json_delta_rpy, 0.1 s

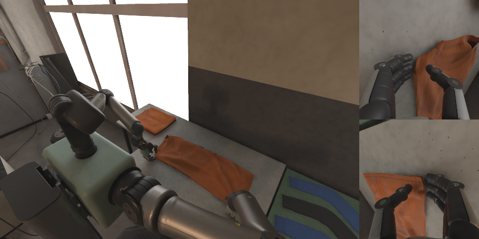R 435 -454 30, 42 1 -91, -90 6 -42, 29, tips 0 -24 145, 23 23 147, 0 22 146, -23 23 147. L 454 153 37, 43 0 -90, 90 -6 43, 28, tips 0 24 145, 23 -22 147, 0 -22 147, -23 -22 147. Base. Camera -70 -500 924, 64 50 -59, 59 -81 -4

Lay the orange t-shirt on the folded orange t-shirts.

{"right": {"position": {"x": -0.8, "y": -0.2, "z": 0.8}, "grip": 0.24}, "left": {"position": {"x": -0.5, "y": 0.1, "z": 0.7}, "grip": 0.23, "index": {"index_x": 0.0, "index_y": -0.9, "index_z": 0.0}}}
